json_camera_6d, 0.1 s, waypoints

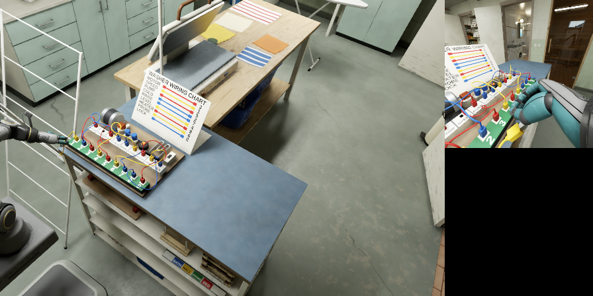R -688 -40 1382, 23 3 97, 91 35 -22, 0, tips 14 34 102, 17 42 102, 4 51 105. Base. Camera 2156, 12 -67 -73
{"arm": {"position": [-0.688, -0.040, 1.382], "rotation": [0.347, -0.936, -0.051, 0.910, 0.349, -0.223], "gripper": 0.000, "thumb": [0.014, 0.034, 0.102], "index": [0.017, 0.042, 0.102], "middle": [0.004, 0.051, 0.105]}, "base": [0.000, 0.000, 0.000]}

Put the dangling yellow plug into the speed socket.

{"arm": {"position": [-0.650, -0.122, 1.421], "rotation": [0.421, -0.907, -0.028, 0.874, 0.414, -0.256], "gripper": 0.000, "thumb": [0.015, 0.045, 0.098], "index": [0.017, 0.040, 0.101], "middle": [0.004, 0.046, 0.102]}, "base": [0.001, 0.000, 0.000]}
